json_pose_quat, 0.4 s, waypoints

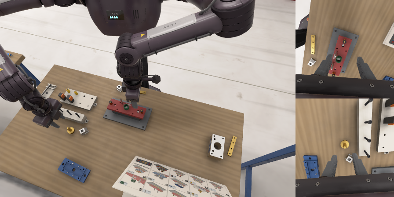R 438 -335 135, 0 0 -100, -94 33 0, 36. L 378 23 208, 1 0 -100, 99 -12 1, 59. Base. Camera 745 81 857, -49 -1 -87, 3 100 -3
{"right": {"position": [0.438, -0.335, 0.135], "rotation": [0.000, 0.578, -0.816, 0.002], "gripper": 0.036}, "left": {"position": [0.378, 0.023, 0.208], "rotation": [0.002, 0.748, 0.664, 0.002], "gripper": 0.059}, "base": [0.000, 0.000, 0.000]}

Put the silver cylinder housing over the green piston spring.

{"right": {"position": [0.438, -0.335, 0.136]}, "left": {"position": [0.420, 0.110, 0.212], "rotation": [-0.001, 0.634, 0.773, 0.002], "gripper": 0.073}}
